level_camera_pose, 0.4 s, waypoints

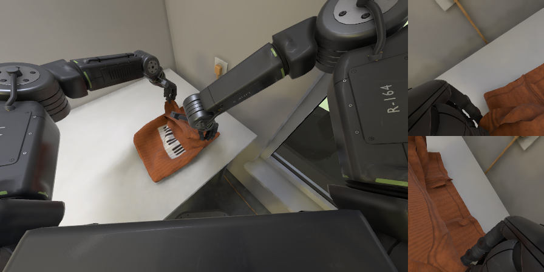R -4 448 295, -11 97 -22, 41 25 88, 0, tips 11 33 105, 22 40 105, 2 42 105, -10 38 102, -23 40 92. L -159 443 497, -14 97 -21, -54 -25 -81, 0, tips 13 -34 105, 17 -49 104, 2 -43 107, -11 -39 102, -23 -40 91. Base. Head -3 56. Camera 1325, 0 83 55, 100 0 0
R499612324489597478541525588000t500500500i500500500m500500500r500500500l500500500 L460611374486597479446475419000t500500500i500500500m500500500r500500500l500500500 B500500500 E500500

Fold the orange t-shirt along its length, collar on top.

R500614325488596474540529587000t503521491i494490495m501495497l500501500 L462613376485596477447473420000t502480492i500506498m502510495r500499500
